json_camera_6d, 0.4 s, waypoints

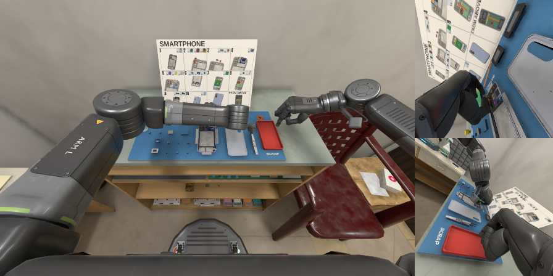R 271 -54 548, -33 50 80, -91 -40 -12, 0, tips 21 45 80, 17 48 124, 6 44 75, -10 40 66, -23 39 60. L -9 -67 629, -57 41 72, -2 86 -51, 0, tips 17 -35 106, 18 -56 108, 6 -44 67, -10 -42 60, -22 -40 55. Base. Head 0 50. Camera 494, 0 -61 -79
{"right": {"position": [0.271, -0.054, 0.548], "rotation": [-0.263, 0.767, -0.586, -0.908, -0.402, -0.118], "gripper": 0.000, "thumb": [0.021, 0.045, 0.080], "index": [0.017, 0.048, 0.124], "middle": [0.006, 0.044, 0.075], "ring": [-0.010, 0.040, 0.066], "little": [-0.023, 0.039, 0.060]}, "left": {"position": [-0.009, -0.067, 0.629], "rotation": [0.822, 0.306, 0.480, -0.024, 0.861, -0.508], "gripper": 0.000, "thumb": [0.017, -0.035, 0.106], "index": [0.018, -0.056, 0.108], "middle": [0.006, -0.044, 0.067], "ring": [-0.010, -0.042, 0.060], "little": [-0.022, -0.040, 0.055]}, "base": [0.000, 0.000, 0.000], "head": [-0.002, 0.874]}

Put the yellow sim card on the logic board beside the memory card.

{"right": {"position": [0.271, -0.054, 0.548], "rotation": [-0.263, 0.766, -0.586, -0.908, -0.403, -0.119], "gripper": 0.000, "thumb": [0.021, 0.045, 0.080], "index": [0.017, 0.049, 0.125], "middle": [0.006, 0.043, 0.075], "ring": [-0.010, 0.040, 0.066], "little": [-0.022, 0.038, 0.060]}, "left": {"position": [-0.012, -0.059, 0.640], "rotation": [0.820, 0.294, 0.490, -0.005, 0.861, -0.509], "gripper": 0.000, "thumb": [0.017, -0.037, 0.105], "index": [0.019, -0.054, 0.107], "middle": [0.006, -0.044, 0.066], "ring": [-0.010, -0.042, 0.059], "little": [-0.021, -0.040, 0.054]}, "base": [0.000, 0.000, 0.000], "head": [-0.004, 0.872]}
